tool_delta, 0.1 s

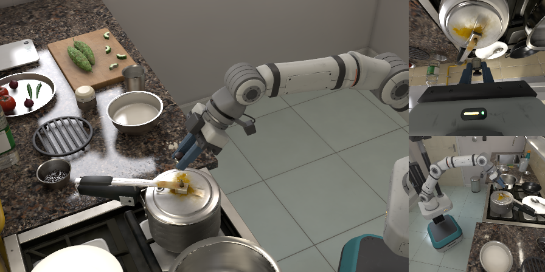R -74 793 817, -63 75 -21, 32 0 -95, 22. Camera 1027, -2 66 75, 100 3 0

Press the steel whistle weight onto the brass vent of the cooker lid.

R505502505500500500478
